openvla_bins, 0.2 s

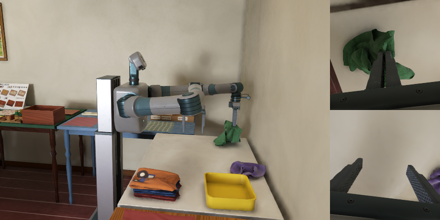R 171 125 1678, -2 98 22, 99 4 -12, 101. L 485 100 1941, -1 98 22, -12 22 -97, 4. Base. Camera 1472, 2 -97 -22

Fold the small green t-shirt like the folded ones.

128 128 128 128 128 128 201 122 108 118 127 129 122 5 128 128 128
